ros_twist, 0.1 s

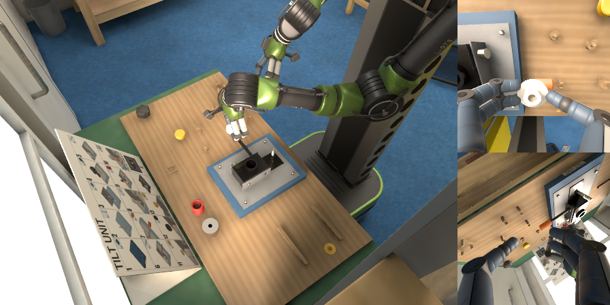R 334 -138 152, 62 24 -74, 19 88 44, 48, tips 0 -33 146, 12 32 147, -12 32 147. L 485 -64 101, 1 3 -100, -12 -99 -3, 32, tips 0 25 128, 12 -25 131, -12 -24 130. Base. Camera 793 457 886, -27 -49 -83, -85 53 -4

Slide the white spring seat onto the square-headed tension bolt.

right_twist: {linear: {x: 0.000, y: 0.000, z: 0.000}, angular: {x: 0.00, y: 0.00, z: 0.00}}
right_gripper: {position: 0.048}
right_thumb: {thumb_x: 0.000, thumb_y: 0.000, thumb_z: 0.000}
right_index: {index_x: 0.000, index_y: 0.000, index_z: 0.000}
right_middle: {middle_x: 0.000, middle_y: 0.000, middle_z: 0.000}
left_twist: {linear: {x: -0.102, y: 0.203, z: 0.033}, angular: {x: 0.00, y: 0.01, z: 0.19}}
left_gripper: {position: 0.017}
left_thumb: {thumb_x: 0.000, thumb_y: 0.000, thumb_z: 0.000}
left_index: {index_x: 0.000, index_y: 0.000, index_z: 0.000}
left_middle: {middle_x: 0.000, middle_y: 0.000, middle_z: 0.000}
cmd_vel: {linear: {x: 0.000, y: 0.000}, angular: {z: 0.00}}
